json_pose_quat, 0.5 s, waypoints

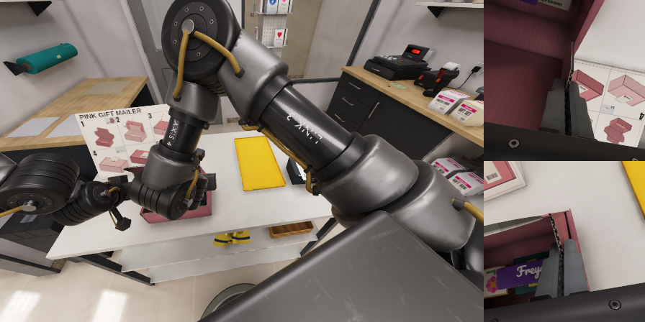R 499 -57 161, 67 -21 -72, -32 -95 -2, 3. L 561 145 163, 68 -21 -70, 27 96 -2, 2. Base. Head -26 46. Camera 121 -31 612, 63 -31 -71, -43 -90 0
{"right": {"position": [0.499, -0.057, 0.161], "rotation": [0.054, 0.913, -0.153, 0.373], "gripper": 0.003}, "left": {"position": [0.561, 0.145, 0.163], "rotation": [0.380, 0.123, 0.915, -0.062], "gripper": 0.002}, "base": [0.000, 0.000, 0.000], "head": [-0.449, 0.798]}

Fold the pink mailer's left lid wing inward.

{"right": {"position": [0.499, -0.059, 0.160], "rotation": [0.052, 0.915, -0.152, 0.370], "gripper": 0.004}, "left": {"position": [0.555, 0.144, 0.167], "rotation": [0.361, 0.135, 0.921, -0.060], "gripper": 0.064}, "base": [0.000, 0.000, 0.001]}
